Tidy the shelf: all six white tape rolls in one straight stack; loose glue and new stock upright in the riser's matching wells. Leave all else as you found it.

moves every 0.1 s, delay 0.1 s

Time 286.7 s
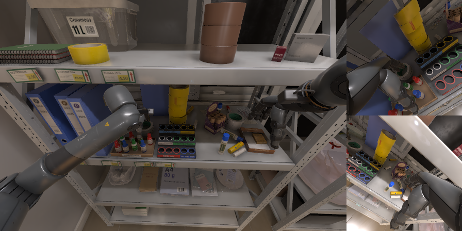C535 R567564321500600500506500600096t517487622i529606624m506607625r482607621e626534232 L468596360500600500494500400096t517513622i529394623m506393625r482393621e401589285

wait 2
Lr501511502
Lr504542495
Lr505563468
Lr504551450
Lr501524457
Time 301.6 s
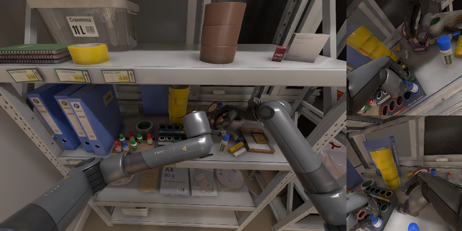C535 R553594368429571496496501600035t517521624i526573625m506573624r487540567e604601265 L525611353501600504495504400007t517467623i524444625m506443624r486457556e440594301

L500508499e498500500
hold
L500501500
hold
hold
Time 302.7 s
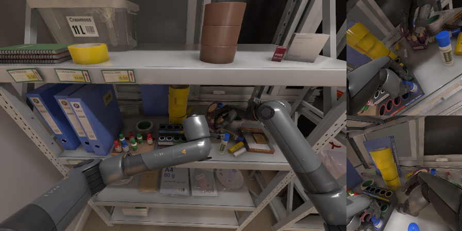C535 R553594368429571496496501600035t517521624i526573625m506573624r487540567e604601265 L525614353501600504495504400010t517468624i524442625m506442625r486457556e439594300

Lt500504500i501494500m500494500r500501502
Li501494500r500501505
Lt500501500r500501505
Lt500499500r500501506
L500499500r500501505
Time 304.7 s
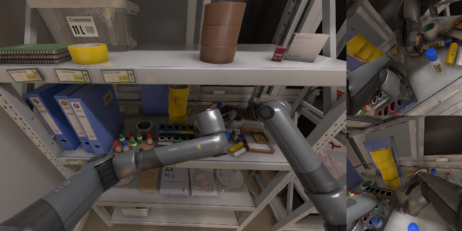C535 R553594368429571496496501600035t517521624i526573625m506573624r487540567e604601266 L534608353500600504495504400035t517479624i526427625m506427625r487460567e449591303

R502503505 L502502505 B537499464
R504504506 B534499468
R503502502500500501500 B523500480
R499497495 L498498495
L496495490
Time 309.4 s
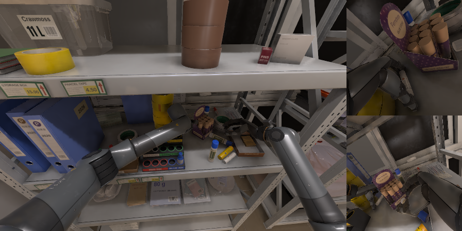C535 R569609370415550517521501598035t517521624i526573625m506573624r487540567e601612251 L516630394500600502476502403093t517508623i529399625m506398625r487460567e446588304

Lt500494501i500502500m500504500r500500498
Lt500487502i500504500m500507500r500500497
Lt500499500i500498499m500502500r500500501
Lt500502499i500496498m500505500r500500502
Lt500505499i501492498m500505500
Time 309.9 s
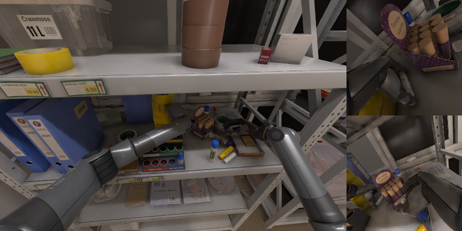C535 R569609370415550517521501598035t517521624i526573625m506573624r487540567e601612251 L516630394500600501476501403079t517501625i528405627m506404625r487460565e446588304

hold
Lm500505500
Lm500505500
Lm500505500
Lt500498500m500501500
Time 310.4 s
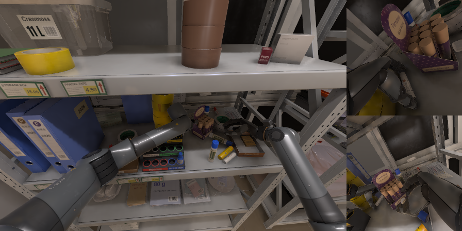C535 R569609370415550517521501598035t517521624i526573625m506573624r487540567e601612251 L516630394500600501476501403085t516506624i529398625m506411625r487460567e446588304

Lt500491502i500504501m500502500r500500498
Lt500485502i500507502m500505499r500500497
Lt500484502i500507502m500508499r500500497
Li500505501r500500497
Lt500490501m500511499r500500497
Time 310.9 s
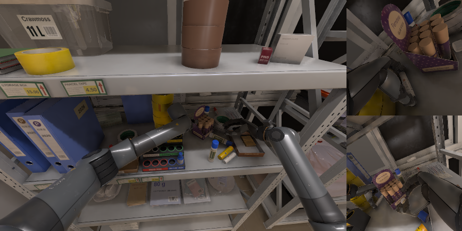C535 R569609370415550517521501598035t517521624i526573625m506573624r487540567e601612251 L516630394500600501476501403077t517500625i528403626m506409625r487460564e446588304

Lr500500497
Lm500512499r500500497
Lr500500497
hold
Lt499489501r500499498
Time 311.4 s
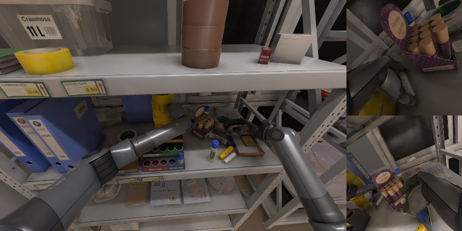C535 R569609370415550517521501598035t517521624i526573625m506573624r487540567e601612251 L516630394500600501476501403076t517500625i528406627m506410625r487460560e446588304

hold
Lr500499499
Lr500499499
Lr500499499
Lr500499499
hold
hold
hold
hold
hold
hold
hold
hold
Lt500490501
hold
hold
Lm500511499
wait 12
L500499500
L500494500
L500489500
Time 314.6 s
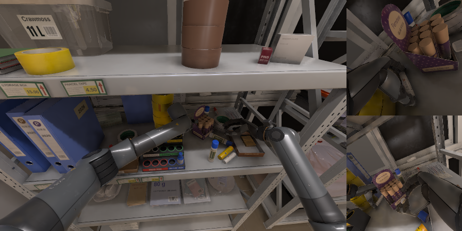C535 R569609370415550517521501598035t517521624i526573625m506573624r487540567e601612251 L516629394500600501476501403076t516500625i528406627m506410625r486457556e446588304

L500486500e497492504
L500486499
L499490499
hold
hold
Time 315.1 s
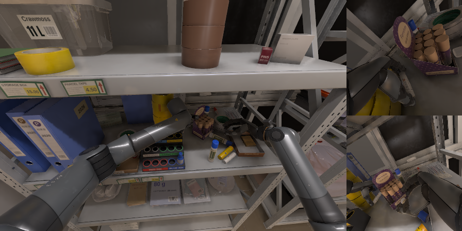C535 R569609370415550517521501598035t517521624i526573625m506573624r487540567e601612251 L516623394500600501476501403076t516500625i528406627m506410625r486457556e445585306

hold
hold
Lt499490501
L500500500
hold
Lt500490501
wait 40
Lt500491501
hold
hold
hold
hold
L502492496500496500500
L503484491500491500500
L505480484501487501500
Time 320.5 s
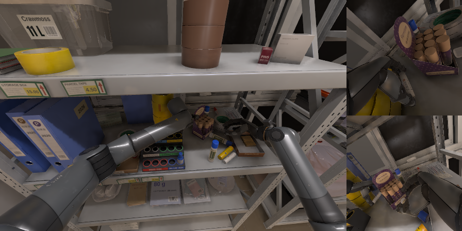C535 R569609370415550517521501598035t517521624i526573625m506573624r487540567e601612251 L516622393500600501479501402076t516501625i528406627m506410625r486457556e445585306

L506481479501484501500
L507479475501483502500m500511500
L508477471501484503500
L510478466501485503500
L512484462500486503500m500511499
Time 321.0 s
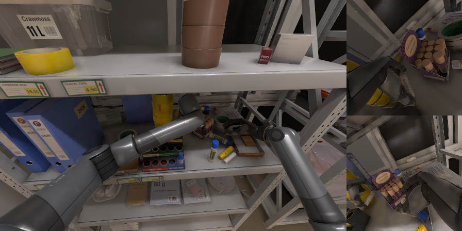C535 R569609370415550517521501598035t517521624i526573625m506573624r487540567e601612251 L519611382497600503506503400076t516501625i528406627m506410625r486457556e448585306

L516504464499486501500e515504497
L519525469498485498500e512503497
L517537478498486496500t501490501e507499500
L513538486499489497500e504495502
L507533493499493498500t500490501e503499500
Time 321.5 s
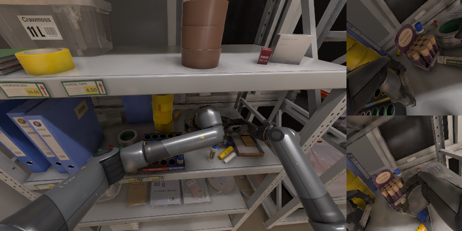C535 R569609370415550517521501598035t517521624i526573625m506573624r487540567e601612251 L527617365498600501533502405076t516501625i528406627m506410625r486457556e454586305

L503525496i500501500e502504498
L500518498
L500512499500500500500
L500506500
hold
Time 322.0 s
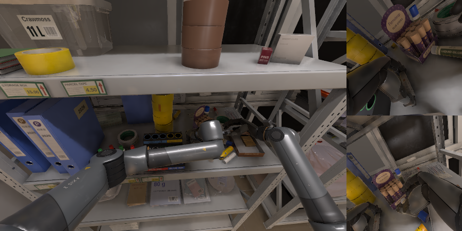C535 R569609370415550517521501598035t517521624i526573625m506573624r487540567e601612251 L529629363500600500539500408075t517501625i528407627m506410625r486457556e455588304

hold
Lt499490501
hold
hold
L499500500
hold
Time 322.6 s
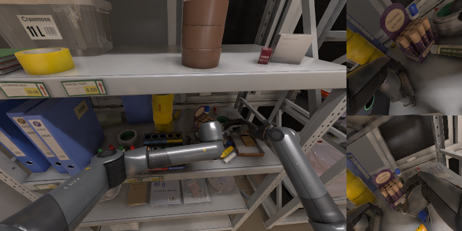C535 R569609370415550517521501598035t517521624i526573625m506573624r487540567e601612251 L529630363500600500539500408075t517501625i528407627m506410625r486457556e455588304

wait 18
Lt499491501m500510499
Lt500496501m500505500
Lt500501500m500499500
Li500499500
Lt500501500i500498500m500498500
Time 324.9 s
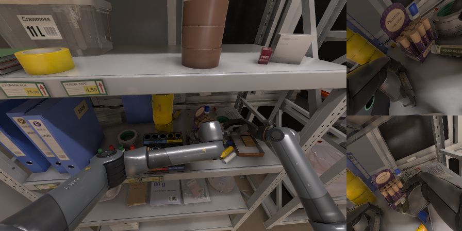C535 R569609370415550517521501598035t517521624i526573625m506573624r487540567e601612251 L529630363500600500539501408077t516502624i528407627m506409626r486457556e455588304

Lt500502500i500497500m500498500
Lt500503499i500496499m500496500
Lt500503500i500498500
Li500497499m500493499r500501504
Lt500503500i500496499m500492500r500502506
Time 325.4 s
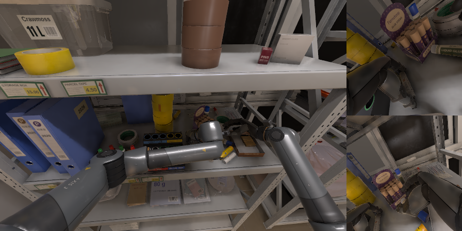C535 R569609370415550517521501598035t517521624i526573625m506573624r487540567e601612251 L529630363500600500539500408084t516505624i528404627m506405626r486457556e455588304

Lt501503500i500496499m500493500r500502507
Li500496499m500497500r500501505
Lm500499499r500500504
L500494500
L500486500t500501500r500500502
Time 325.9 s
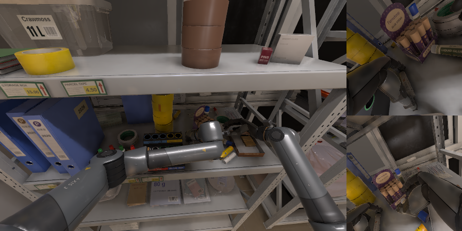C535 R569609370415550517521501598035t517521624i526573625m506573624r487540567e601612251 L529630363500600500539500408094t517508623i529398625m506397625r487460565e455588304

L499479501500503500500
L500477501500508500500t500498500m500501500
L499479502500513499500t500490501i499506500m500507500
L499485503499516499500t500486500i499511500m500512500
L499488503499518499500t500488500i499510499m500512500
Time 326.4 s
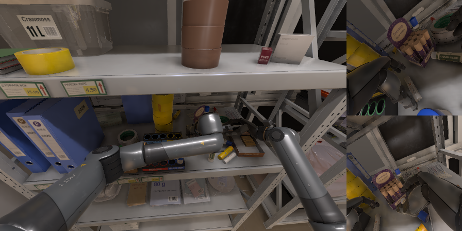C535 R569609370415550517521501598035t517521624i526573625m506573624r487540567e601612251 L529620364500600501528501404090t517506624i528400625m506399624r487460567e451585306

L499490503500518499500t500490499i499509499m500512500
L499492502500518499500t500488500i499511500m500512500e482494502
L499492501499518499500t499486500i499513500m500512500e483493502
L499492501499518499500t500494500i499512500m500512500
L498492500500517499500t500497500i500505500m500505500
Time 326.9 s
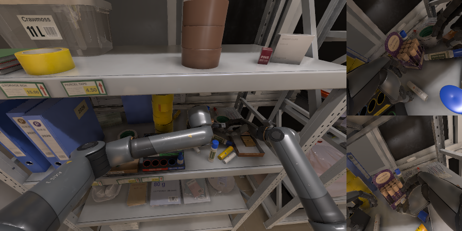C535 R569609370415550517521501598035t517521624i526573625m506573624r487540567e601612251 L529615365501600499495499400050t517486624i527419625m506419625r487460567e442582307

L498493499500517500500t500498500i500504500m500504500
L498494499500518500500
L499495499499518499500t500501500i500501500m500501500
L498496498499518499500t500496499i500503499m500503499r500500499
L498498499500518499500t500498500i500501500m500501500r500500501
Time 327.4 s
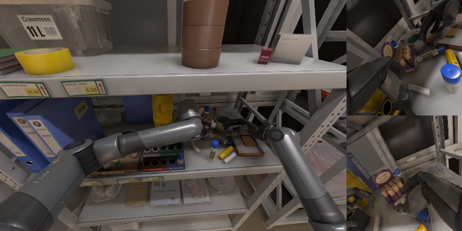C535 R569609370415550517521501598035t517521624i526573625m506573624r487540567e601613251 L528611365502600498462499407039t517482624i526426625m506426624r487460567e435580307

L498498500501518499500t500495500i500502500m500502500r500500499
L498500502501518500500t500500501i500499501m500498501r500500501
L499501504501517500500t500501500i500499500m500499500e494493501
L499501506502517499500
L499502506502518499500
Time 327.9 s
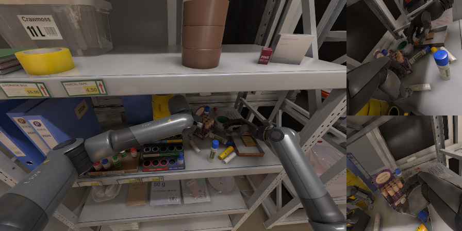C535 R569609370415550517521501598035t517521624i526573625m506573624r487540567e601612251 L527611365502600499434501425036t517479624i526427625m506427625r487460567e430578306

L499503505501518499500
L499502505501518499500
L499501505501516500500
L500501503501514500500
L500501501500510500500
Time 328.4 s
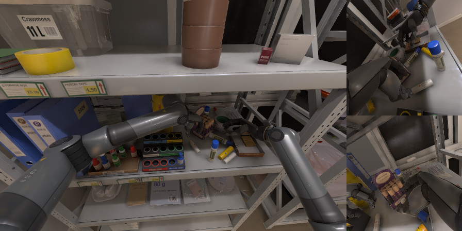C535 R569609370415550517521501598035t517521624i526573625m506573624r487540567e601612251 L527612368503600501413503451037t517480623i526426624m506427624r487460567e430576307

L500500500500505500500
hold
hold
L502509494
L504520488
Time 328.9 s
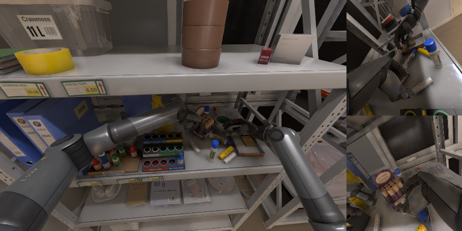C535 R569609370415550517521501598035t517521624i526573625m506573624r487540567e601612251 L527612369503600501409503459037t517480623i526426624m506427624r487460567e431576307

L503528489
L502530493
L501526497
L500521499
L500515499
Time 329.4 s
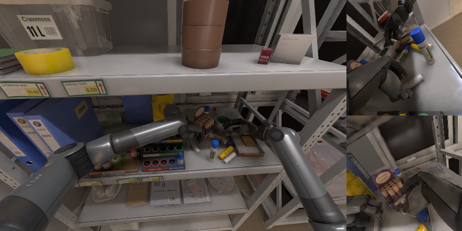C535 R569609370415550517521501598035t517521624i526573625m506573624r487540567e601612251 L528625365503600501409503459037t517480623i526426624m506427624r487460567e430582305

L500510500
L500505500
L500502500
hold
hold
L500499500t500499500r500500499
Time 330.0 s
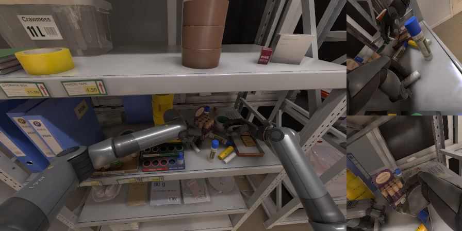C535 R569609370415550517521501598035t517521624i526573625m506573624r487540567e601612251 L528630365503600501409503459037t517480623i526426624m506427624r487460567e431584304

L500498500t500495500i500502500m500502500
L500498500t501490499i500504500m500504499r500500497
Lt501485497i499507499m500507498r500500497
Lt500501500i500501500m500501500r500500501
Lt499500501i500504500m500503501
hold
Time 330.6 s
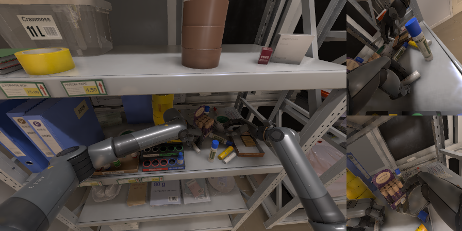C535 R569609370415550517521501598035t517521624i526573625m506573624r487540567e601612251 L528629365503600501409503459020t518469622i525432624m506432623r487460565e431584304

Lm500504501
Lt500497500i500504500m500504500
Lt500497500i500504500m500505500
Lt500497500i500504500m500505500
Lt501500500i500499500m500501500
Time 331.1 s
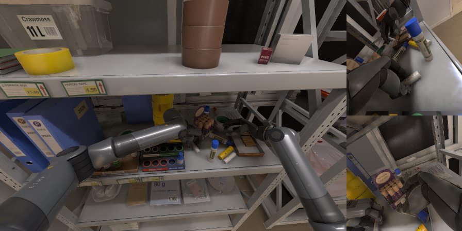C535 R569609370415550517521501598035t517521624i526573625m506573624r487540567e601612251 L528629365503600501409503459018t517470623i525436624m506436625r487460567e431584304

Lt501494498i500502499m500502498r500500499
Lt501487496i500505498m500504497r500500497
Lt501485495i499507498m500506497
L500499499r500500497
L500494499t501487496m500507498r500500497
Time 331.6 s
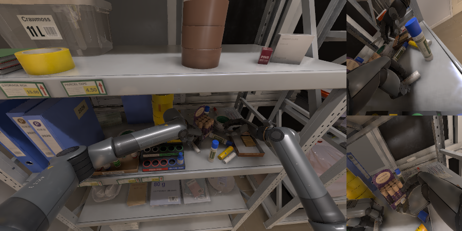C535 R569609370415550517521501598035t517521624i526573625m506573624r487540567e601612251 L528629365503600501409503459015t517468623i525437624m506437624r487460564e431584304

L500489500r500500497
L500485500i499507498r500500497
L500485500r500500497
L500490500
Lr500499498
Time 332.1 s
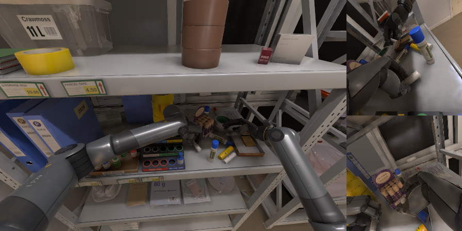C535 R569609370415550517521501598035t517521624i526573625m506573624r487540567e601612251 L528624364503600501409503459014t517468623i525437624m506437624r487460560e430582305

hold
hold
L498487498503500502500r500499498e495491502
L497474495507500503500
L496471490511499505500
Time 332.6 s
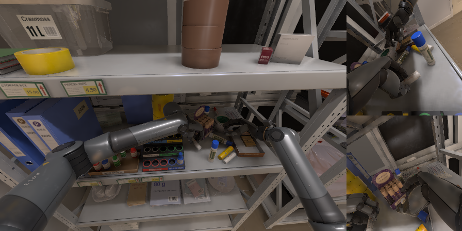C535 R569609370415550517521501598035t517521624i526573625m506573624r487540567e601612251 L528619364501600505409503459014t517468623i525437624m506437624r487458557e429580305

L494475485514499507500
L492480484515499509500
L490484485515499509500
L490487486515499509500
L489489486515499509500
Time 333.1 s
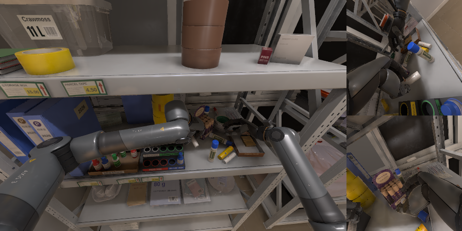C535 R569609370415550517520501598035t517521624i526573625m506573624r487540567e601612251 L523608357487594530409502458014t517468623i525437624m506437624r486458556e423575305

L487490486516499509500
L485491487516499509500
L484491488515498509500
L482492489515498509500
L480493490515499509500
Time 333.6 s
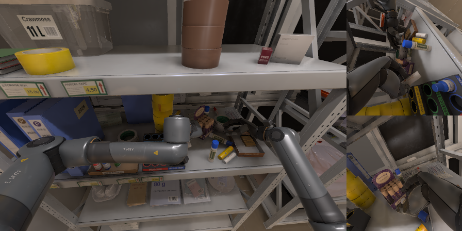C535 R569609370415550517521501598035t517521624i526573625m506573624r487540567e601612251 L515602351472578556410500456014t517468623i525437624m506437624r486458556e418574304

L478495492515499509500
L476496493515498509500e488494495
L473497494515498509500
L471499495516498509500
L470502496515498509500
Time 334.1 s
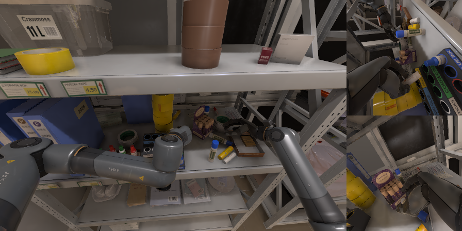C535 R569609370415550517521501598035t517521624i526573625m506573624r487540567e601612251 L501599348460553574412498453014t517468623i525437624m506437624r486458556e411571300

L469503498515498509500
L468504499515498509500
L467506499516497509500e482499486
L467508500516497509500e484497487
L468509501515498509500
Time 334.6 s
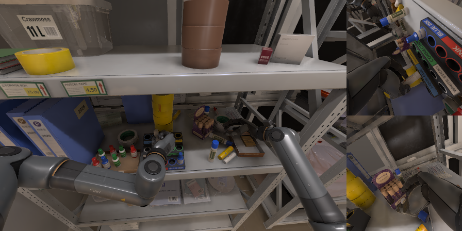C535 R569609370415550517521501598035t517521624i526573625m506573624r487540567e601613251 L484600348450522584414499449014t517468623i525437624m506437624r486458556e401571293

L470511501514498508500
L479513500510498506500
L489514500506499504500
L496509501
L499505501501500501500
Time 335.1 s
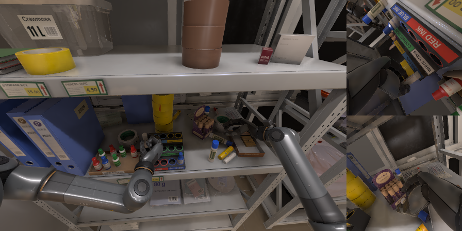C535 R569609370415550517521501598035t517521624i526573625m506573624r487540567e601612251 L472606348446500584416499446014t517468623i525437624m506437624r486458556e395572287

hold
Lt501488497m500508497r500499500
hold
hold
L501501499497500499500
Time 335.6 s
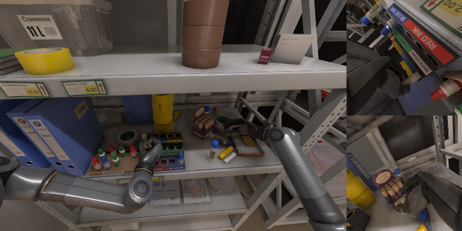C535 R569609370415550517521501598035t517521624i526573625m506573624r487540567e601612251 L472606348446500584416499446014t517468623i525437624m506438624r486457556e395573287

L501502499494500499500
L501503499492500499500
L502503499493500499500
L501502499496500499500
L500501500498500499500
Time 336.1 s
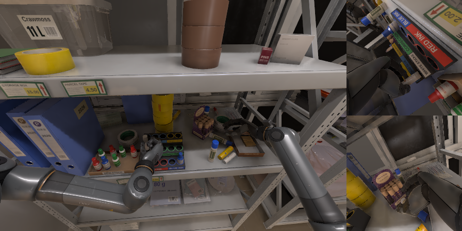C535 R569609370415550517521501598035t517521624i526573625m506573624r487540567e601612251 L473608348447510584416495447014t517468623i525437624m506438624r486457556e394572287

hold
hold
hold
L500500499499500501500
hold
L500503500
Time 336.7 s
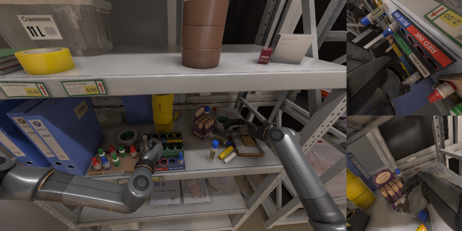C535 R569609370415550517521501598035t517521624i526573625m506573624r487540567e601612251 L473608348447511584415494447014t517468623i525437624m506438624r486457556e394572287

L500506500
L500507500
L500505500
hold
hold
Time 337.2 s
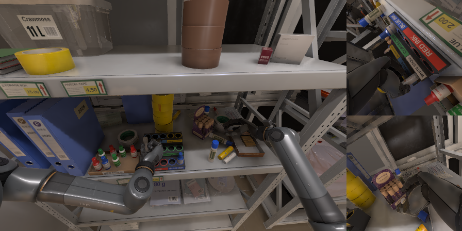C535 R569609370415550517521501598035t517521624i526573625m506573624r487540567e601612251 L473611348446511584416493447014t517468623i525437624m506438624r486457556e395573287

hold
L500494498e498494501
L499489497
L499491498
hold
hold
